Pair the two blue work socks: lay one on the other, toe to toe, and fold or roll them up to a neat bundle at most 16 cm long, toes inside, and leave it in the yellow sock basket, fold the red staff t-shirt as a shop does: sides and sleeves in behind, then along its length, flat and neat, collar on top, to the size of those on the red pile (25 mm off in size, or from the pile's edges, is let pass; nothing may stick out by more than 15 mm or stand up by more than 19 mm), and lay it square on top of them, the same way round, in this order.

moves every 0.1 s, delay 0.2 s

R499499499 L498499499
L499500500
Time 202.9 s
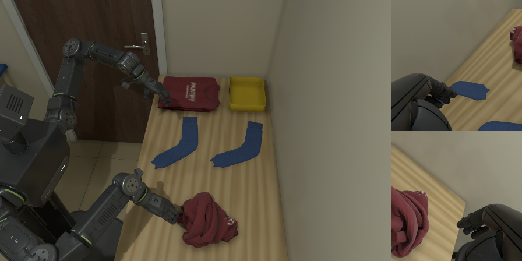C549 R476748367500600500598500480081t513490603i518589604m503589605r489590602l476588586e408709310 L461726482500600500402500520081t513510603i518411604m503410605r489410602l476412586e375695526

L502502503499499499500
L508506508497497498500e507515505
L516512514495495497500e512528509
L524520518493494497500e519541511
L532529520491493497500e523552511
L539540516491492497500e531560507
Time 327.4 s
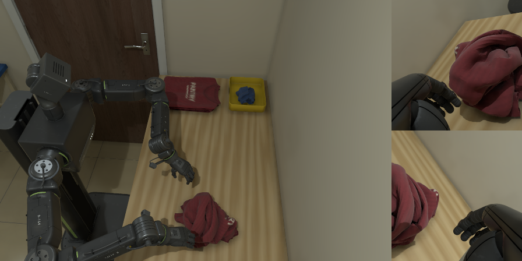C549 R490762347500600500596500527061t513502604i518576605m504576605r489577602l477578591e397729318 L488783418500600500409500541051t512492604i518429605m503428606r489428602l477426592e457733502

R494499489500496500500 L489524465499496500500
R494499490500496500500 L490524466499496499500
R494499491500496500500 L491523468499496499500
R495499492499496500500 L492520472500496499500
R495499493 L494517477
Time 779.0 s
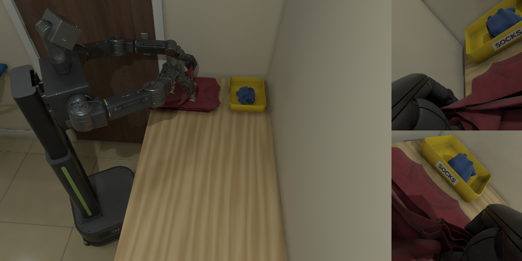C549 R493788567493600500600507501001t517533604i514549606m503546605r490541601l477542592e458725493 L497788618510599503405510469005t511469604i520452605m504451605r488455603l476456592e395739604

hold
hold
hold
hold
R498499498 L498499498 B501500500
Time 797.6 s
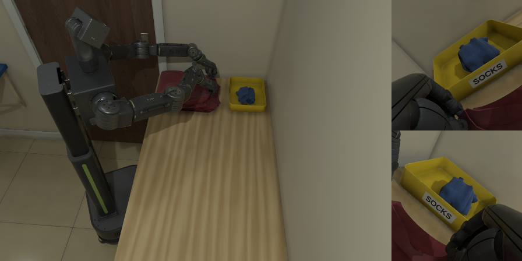C549 R525795576505599514600495504000t513540601i518545604m504547605r490542603l477543592e478736497 L527795609509599486400509498000t513462603i518451606m503454604r489458602l477457592e427744602

R500484497499500501500t503515492i499489495m500493497 L499484499501500501500t503480490i499517494m501505498
R500477496499499502500t503516492i499488495 L500477499501500502500t503479489i499517493
R500473496499499502500 L500473499501500503500
R500473496499499502500t503515492 L500473499501500503500m500506497r500501500
R501476496499500502500t503515492m500492497r500499500 L500475500
R500484497i499487494l500499500 L499484500t502480489
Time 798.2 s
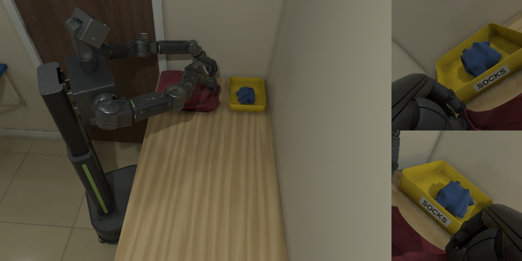C549 R525788576503599513600496505000t513542601i518545605m504547605r490542603l477543592e480732495 L527788610507599487400507498000t514461602i523454605m504454604r489458602l477457592e427740604

Rt503516491 L499491499
Ll500501500
Ri496491496m501492496r500499500l500499500
Rt503513493
hold
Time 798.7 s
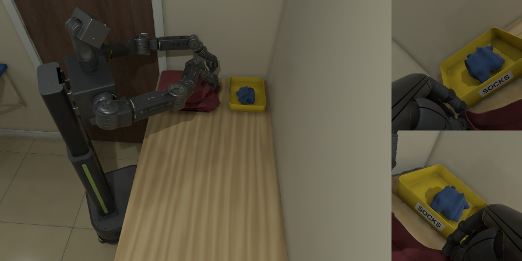C549 R526783575501599512600498505000t513545599i521540603m503546605r490541603l477542592e481730495 L527783610506599488400505498000t514460602i523454605m503454604r489459602l477457592e427738604

Ri498491496
R499499498r500499500 B502501499
Ri498490495 B509502494
B518504488
B521505486
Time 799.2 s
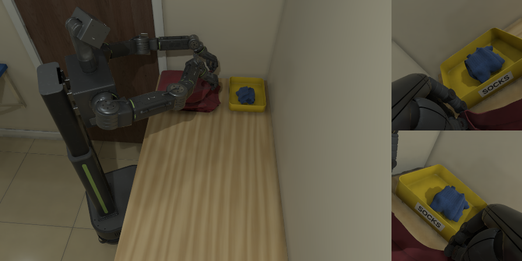C549 R526783575501599513600498504000t512545600i518541604m502546605r490540603l477542592e482730495 L527783610506599488400506498000t514460602i523454605m503454604r489459602l477458592e430738605

Rm502490495 L503501500501500501500 B514504490
hold
Rt506513493
hold
hold
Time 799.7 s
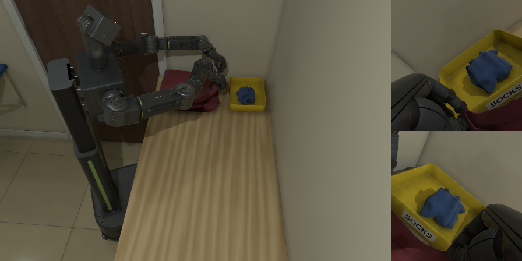C549 R536784575501599512600498501000t509545599i515541603m502547606r490540603l477542592e488730495 L538784610504599488400504501000t514460602i523454605m503455604r489459602l477458592e437738608

hold
L502502500
hold
hold
hold
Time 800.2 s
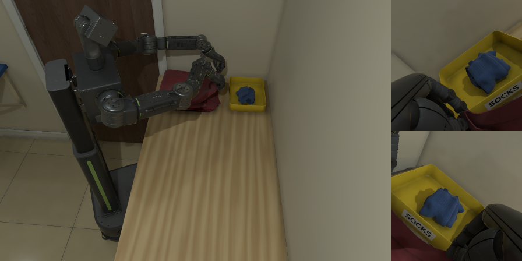C549 R535783575501599512600498501000t509546599i515541603m502547606r490540603l477542592e487730496 L537783610505599488400505501000t514460602i523454605m503455604r489459602l477458592e438738607

hold
hold
hold
hold
R499500498 L498499498
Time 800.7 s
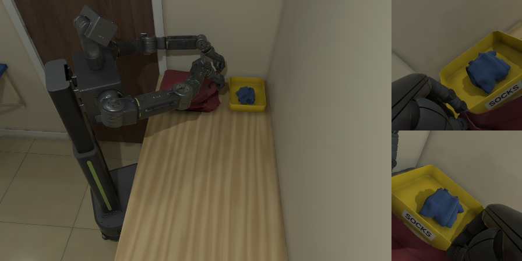C549 R535783575502599512600498501000t509546599i515541603m502547606r490540603l477542592e487730496 L537783609505599488400505501000t514460602i523454605m503455604r489459602l477458592e438738607

R501504497 L499504498
R503510496 L501511497501499499500
R506516495499499499500 L502517496
R507520495 L503521496501499499500
R507522494499499499500 L503521496501499499500
